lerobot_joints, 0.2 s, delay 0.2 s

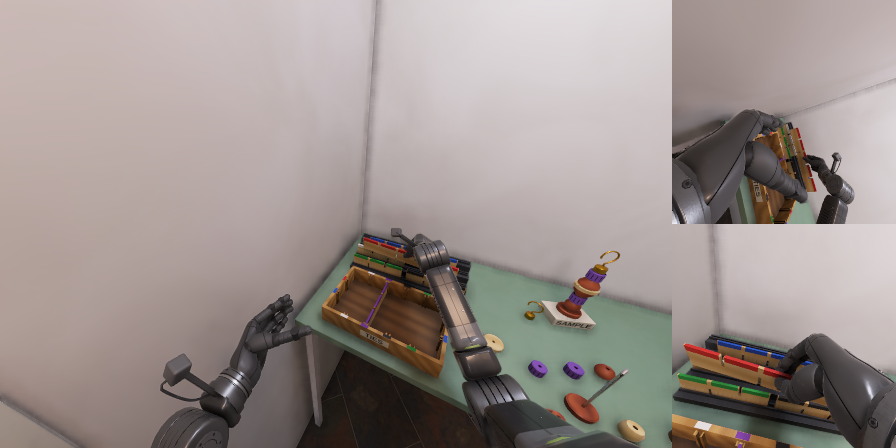R joints 26 26 6 94 -2 -67 55, 588 -464 1008, 52 3 -85, 54 -79 30, 0, tips 15 38 123, 22 52 125, 6 52 124, -11 42 56, -22 42 51. L joints -4 0 -24 130 25 -43 86, 392 -47 1099, 24 -96 13, -94 -20 27, 96, tips 15 12 123, 21 -106 124, 4 -106 125, -13 -107 122, -28 -104 102. Torso joints 371. Base. Camera 78 -31 1488, 82 -28 -50, -32 -95 0
{"right_j1.pos": 25.6, "right_j2.pos": 25.8, "right_j3.pos": 6.0, "right_j4.pos": 94.1, "right_j5.pos": -1.5, "right_j6.pos": -67.1, "right_j7.pos": 54.5, "right_grip.pos": 0, "right_thumb_x.pos": 14.8, "right_thumb_y.pos": 38.0, "right_thumb_z.pos": 123.3, "right_index_x.pos": 21.8, "right_index_y.pos": 52.0, "right_index_z.pos": 124.8, "right_middle_x.pos": 5.7, "right_middle_y.pos": 52.3, "right_middle_z.pos": 123.9, "right_ring_x.pos": -10.5, "right_ring_y.pos": 42.4, "right_ring_z.pos": 55.9, "right_little_x.pos": -22.2, "right_little_y.pos": 41.9, "right_little_z.pos": 51.0, "left_j1.pos": -3.7, "left_j2.pos": 0.1, "left_j3.pos": -23.6, "left_j4.pos": 129.9, "left_j5.pos": 25.1, "left_j6.pos": -42.9, "left_j7.pos": 85.6, "left_grip.pos": 100, "left_thumb_x.pos": 15.1, "left_thumb_y.pos": 12.0, "left_thumb_z.pos": 123.1, "left_index_x.pos": 21.1, "left_index_y.pos": -105.7, "left_index_z.pos": 124.2, "left_middle_x.pos": 4.0, "left_middle_y.pos": -106.2, "left_middle_z.pos": 125.3, "left_ring_x.pos": -12.6, "left_ring_y.pos": -106.9, "left_ring_z.pos": 121.5, "left_little_x.pos": -28.2, "left_little_y.pos": -104.4, "left_little_z.pos": 102.2, "t1.pos": 371.1, "forward.pos": 0.0, "left.pos": 0.0, "turn_left.pos": 0.0}

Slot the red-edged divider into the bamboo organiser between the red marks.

{"right_j1.pos": 15.7, "right_j2.pos": 22.0, "right_j3.pos": 5.6, "right_j4.pos": 110.3, "right_j5.pos": -0.6, "right_j6.pos": -78.9, "right_j7.pos": 57.1, "right_grip.pos": 0, "right_thumb_x.pos": 18.1, "right_thumb_y.pos": 64.2, "right_thumb_z.pos": 110.9, "right_index_x.pos": 19.9, "right_index_y.pos": 38.8, "right_index_z.pos": 118.8, "right_middle_x.pos": 5.3, "right_middle_y.pos": 41.5, "right_middle_z.pos": 118.0, "right_ring_x.pos": -10.8, "right_ring_y.pos": 42.6, "right_ring_z.pos": 55.8, "right_little_x.pos": -21.8, "right_little_y.pos": 41.9, "right_little_z.pos": 50.9, "left_j1.pos": -3.7, "left_j2.pos": 0.1, "left_j3.pos": -23.6, "left_j4.pos": 129.9, "left_j5.pos": 25.0, "left_j6.pos": -42.9, "left_j7.pos": 85.5, "left_grip.pos": 100, "left_thumb_x.pos": 15.0, "left_thumb_y.pos": 11.9, "left_thumb_z.pos": 123.1, "left_index_x.pos": 21.1, "left_index_y.pos": -105.6, "left_index_z.pos": 124.2, "left_middle_x.pos": 3.9, "left_middle_y.pos": -106.2, "left_middle_z.pos": 125.3, "left_ring_x.pos": -12.6, "left_ring_y.pos": -106.9, "left_ring_z.pos": 121.5, "left_little_x.pos": -28.2, "left_little_y.pos": -104.4, "left_little_z.pos": 102.2, "t1.pos": 371.6, "forward.pos": -0.1, "left.pos": 0.0, "turn_left.pos": 0.0}
